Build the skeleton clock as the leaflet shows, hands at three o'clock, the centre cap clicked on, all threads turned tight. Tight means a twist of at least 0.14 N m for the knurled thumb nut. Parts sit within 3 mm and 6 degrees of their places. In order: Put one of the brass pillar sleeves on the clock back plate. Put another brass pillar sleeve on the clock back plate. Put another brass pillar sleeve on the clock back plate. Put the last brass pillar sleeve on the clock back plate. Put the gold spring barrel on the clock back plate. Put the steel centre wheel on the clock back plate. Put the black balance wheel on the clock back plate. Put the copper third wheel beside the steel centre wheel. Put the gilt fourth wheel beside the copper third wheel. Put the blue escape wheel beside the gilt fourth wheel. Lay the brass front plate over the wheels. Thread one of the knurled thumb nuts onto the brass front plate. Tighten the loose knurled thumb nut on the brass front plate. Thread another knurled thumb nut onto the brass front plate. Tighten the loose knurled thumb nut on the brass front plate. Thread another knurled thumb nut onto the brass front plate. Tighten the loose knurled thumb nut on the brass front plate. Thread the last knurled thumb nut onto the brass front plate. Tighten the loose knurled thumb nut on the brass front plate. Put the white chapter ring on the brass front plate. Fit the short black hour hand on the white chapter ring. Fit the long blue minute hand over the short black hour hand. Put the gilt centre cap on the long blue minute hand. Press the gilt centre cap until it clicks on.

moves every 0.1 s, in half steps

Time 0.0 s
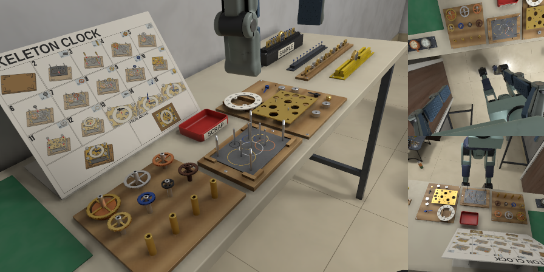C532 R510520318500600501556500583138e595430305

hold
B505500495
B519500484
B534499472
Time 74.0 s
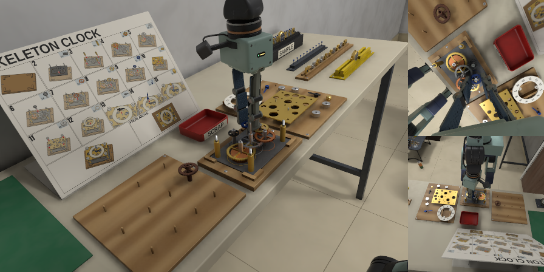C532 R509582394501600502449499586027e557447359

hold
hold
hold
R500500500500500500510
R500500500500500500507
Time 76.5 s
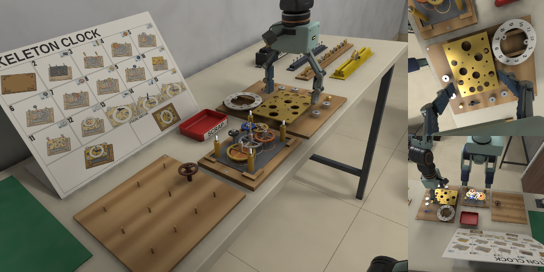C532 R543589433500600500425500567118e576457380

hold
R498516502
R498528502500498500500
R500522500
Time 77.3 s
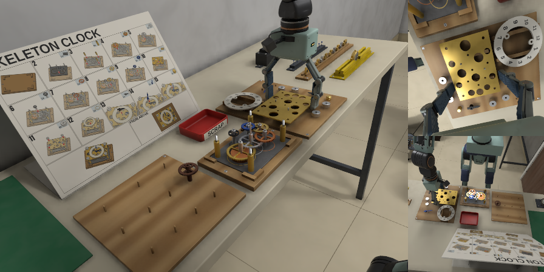C532 R543593434500600501425500566118e575460382

R500500500500500500460
R500500500500500500460
R500500500500500500490
R500500500500500500490
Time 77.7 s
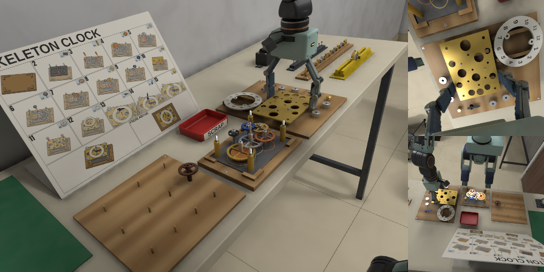C532 R543593434500600501425500566109e575460382

R500496500500500500490
R500484500
R496468498
R485454478
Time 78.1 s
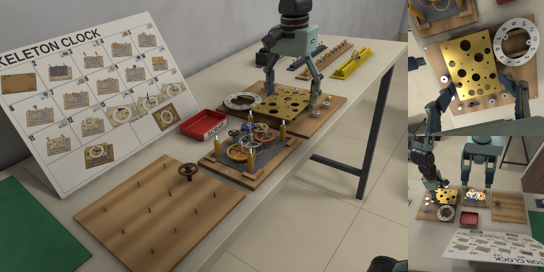C532 R543591434500600501425500566109e575458380

R471444456
R459448439
R454460430
R451470423
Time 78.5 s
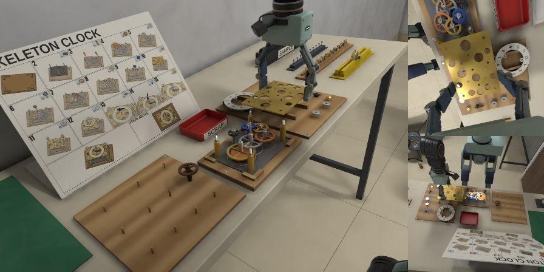C532 R534580421500600502425499566109e573449370

R449474421
R447478421
R447482421
R449488423
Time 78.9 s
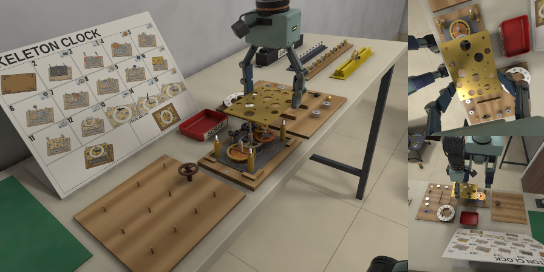C532 R524575406500600502425499566109e569444360

R452494428
R466506447
R480514467
R490510487
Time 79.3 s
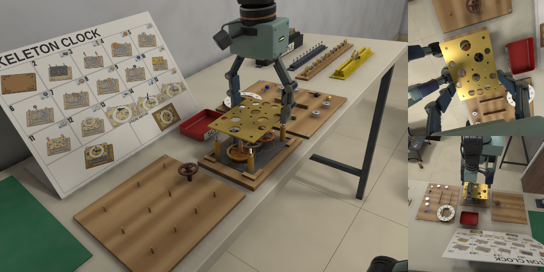C532 R515576391500600501425499566109e564443356

R497502496
hold
hold
R502500500
R502502500
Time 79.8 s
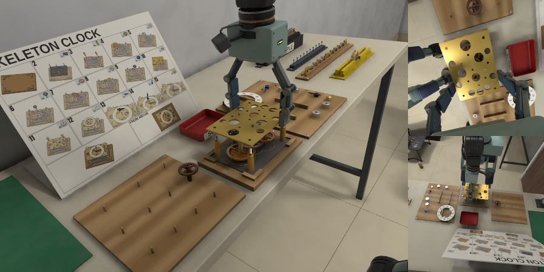C532 R515577391500600501425499566109e564443356

R502504500
R500508500
R500510500
R500512500
